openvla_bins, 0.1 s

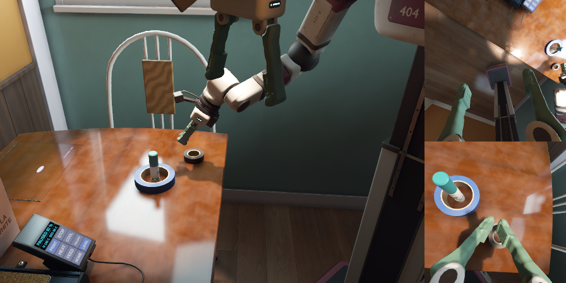R -82 -11 1069, -53 67 52, 18 -50 84, 7. L 41 -79 486, 0 86 51, -64 -39 66, 100. Camera 629, 0 -86 -51

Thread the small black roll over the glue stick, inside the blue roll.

132 131 137 128 130 130 111 128 128 128 128 128 128 255
